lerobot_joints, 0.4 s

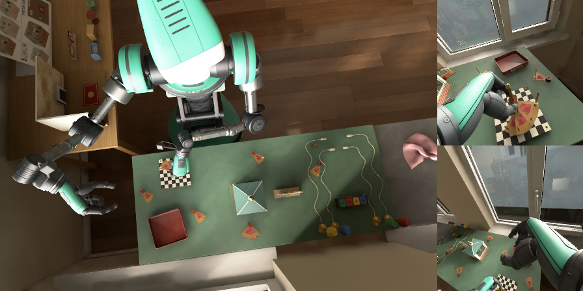R joints 78 46 -7 88 87 -100 43, 520 -273 1257, -4 74 -67, 100 6 1, 28, tips 15 17 124, 15 76 126, 6 43 74, -10 40 66, -21 39 59. L joints 49 11 -69 111 9 -81 88, 427 -158 855, 3 -45 -89, -100 -2 -3, 8, tips 15 -29 124, 16 -59 126, 6 -46 62, -10 -43 56, -22 -42 51. Torso joints 223. Base. Camera 543 55 2022, -18 2 -98, 12 99 0
{"right_j1.pos": 77.9, "right_j2.pos": 46.1, "right_j3.pos": -6.9, "right_j4.pos": 87.6, "right_j5.pos": 86.9, "right_j6.pos": -100.4, "right_j7.pos": 42.9, "right_grip.pos": 29, "right_thumb_x.pos": 14.6, "right_thumb_y.pos": 17.0, "right_thumb_z.pos": 124.2, "right_index_x.pos": 15.3, "right_index_y.pos": 75.9, "right_index_z.pos": 125.6, "right_middle_x.pos": 6.1, "right_middle_y.pos": 43.4, "right_middle_z.pos": 73.8, "right_ring_x.pos": -9.6, "right_ring_y.pos": 40.3, "right_ring_z.pos": 65.9, "right_little_x.pos": -21.3, "right_little_y.pos": 39.3, "right_little_z.pos": 59.4, "left_j1.pos": 48.6, "left_j2.pos": 10.7, "left_j3.pos": -69.0, "left_j4.pos": 110.7, "left_j5.pos": 8.8, "left_j6.pos": -81.1, "left_j7.pos": 87.7, "left_grip.pos": 9, "left_thumb_x.pos": 15.2, "left_thumb_y.pos": -28.9, "left_thumb_z.pos": 124.0, "left_index_x.pos": 15.6, "left_index_y.pos": -58.6, "left_index_z.pos": 125.8, "left_middle_x.pos": 6.4, "left_middle_y.pos": -45.5, "left_middle_z.pos": 62.3, "left_ring_x.pos": -9.9, "left_ring_y.pos": -43.3, "left_ring_z.pos": 55.5, "left_little_x.pos": -21.9, "left_little_y.pos": -42.2, "left_little_z.pos": 50.8, "t1.pos": 222.6, "forward.pos": 0.0, "left.pos": 0.0, "turn_left.pos": 0.0}

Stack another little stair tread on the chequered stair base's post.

{"right_j1.pos": 77.9, "right_j2.pos": 46.2, "right_j3.pos": -6.8, "right_j4.pos": 87.6, "right_j5.pos": 86.9, "right_j6.pos": -100.4, "right_j7.pos": 43.0, "right_grip.pos": 29, "right_thumb_x.pos": 14.8, "right_thumb_y.pos": 17.2, "right_thumb_z.pos": 124.2, "right_index_x.pos": 15.3, "right_index_y.pos": 75.9, "right_index_z.pos": 125.6, "right_middle_x.pos": 6.1, "right_middle_y.pos": 43.4, "right_middle_z.pos": 73.9, "right_ring_x.pos": -9.7, "right_ring_y.pos": 40.2, "right_ring_z.pos": 65.9, "right_little_x.pos": -21.3, "right_little_y.pos": 39.5, "right_little_z.pos": 59.5, "left_j1.pos": 47.7, "left_j2.pos": 10.9, "left_j3.pos": -69.7, "left_j4.pos": 110.0, "left_j5.pos": 7.7, "left_j6.pos": -79.7, "left_j7.pos": 88.0, "left_grip.pos": 0, "left_thumb_x.pos": 16.7, "left_thumb_y.pos": -45.4, "left_thumb_z.pos": 119.0, "left_index_x.pos": 18.6, "left_index_y.pos": -41.1, "left_index_z.pos": 119.4, "left_middle_x.pos": 6.3, "left_middle_y.pos": -45.5, "left_middle_z.pos": 62.2, "left_ring_x.pos": -10.0, "left_ring_y.pos": -43.6, "left_ring_z.pos": 55.3, "left_little_x.pos": -21.6, "left_little_y.pos": -42.2, "left_little_z.pos": 50.8, "t1.pos": 222.6, "forward.pos": 0.0, "left.pos": 0.1, "turn_left.pos": 0.0}
